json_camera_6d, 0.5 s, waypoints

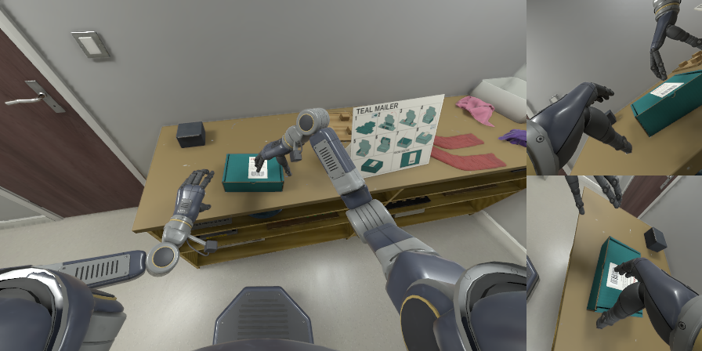R 37 -17 642, 8 64 76, -96 -15 24, 96, tips 15 -12 123, 21 105 125, 4 107 127, -13 106 121, -28 105 102. L -181 49 586, 13 -18 97, -10 98 20, 96, tips 15 12 123, 21 -106 124, 4 -106 126, -13 -106 121, -28 -104 103. Base. Head -1 51. Camera 1413, 0 -63 -78
{"right": {"position": [0.037, -0.017, 0.642], "rotation": [-0.270, 0.749, -0.605, -0.959, -0.154, 0.238], "gripper": 0.096, "thumb": [0.015, -0.012, 0.123], "index": [0.021, 0.105, 0.125], "middle": [0.004, 0.107, 0.127], "ring": [-0.013, 0.106, 0.121], "little": [-0.028, 0.105, 0.102]}, "left": {"position": [-0.181, 0.049, 0.586], "rotation": [0.986, 0.125, -0.109, -0.102, 0.975, 0.196], "gripper": 0.096, "thumb": [0.015, 0.012, 0.123], "index": [0.021, -0.106, 0.124], "middle": [0.004, -0.106, 0.126], "ring": [-0.013, -0.106, 0.121], "little": [-0.028, -0.104, 0.103]}, "base": [0.000, 0.000, 0.000], "head": [-0.009, 0.888]}

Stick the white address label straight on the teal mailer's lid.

{"right": {"position": [0.134, -0.018, 0.612], "rotation": [-0.543, 0.591, -0.597, -0.837, -0.442, 0.323], "gripper": 0.096, "thumb": [0.015, -0.012, 0.123], "index": [0.021, 0.106, 0.124], "middle": [0.004, 0.107, 0.126], "ring": [-0.013, 0.107, 0.121], "little": [-0.028, 0.105, 0.102]}, "left": {"position": [-0.181, 0.050, 0.585], "rotation": [0.986, 0.125, -0.108, -0.102, 0.975, 0.198], "gripper": 0.096, "thumb": [0.015, 0.012, 0.123], "index": [0.021, -0.106, 0.124], "middle": [0.004, -0.106, 0.126], "ring": [-0.013, -0.107, 0.121], "little": [-0.028, -0.105, 0.102]}, "base": [0.000, 0.000, 0.000], "head": [-0.010, 0.888]}
